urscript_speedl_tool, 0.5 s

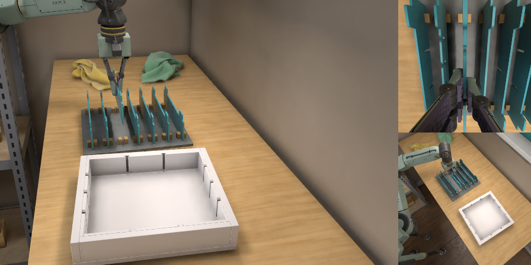R -217 403 1061, 0 100 0, 96 0 27, 3. Camera 1379, 2 45 89, 100 -4 0

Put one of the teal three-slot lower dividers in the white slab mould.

speedl(in_tool([-0.212, 0.033, -0.059, -0.01, 0.00, 0.06]), a=5)
rq_move(254)
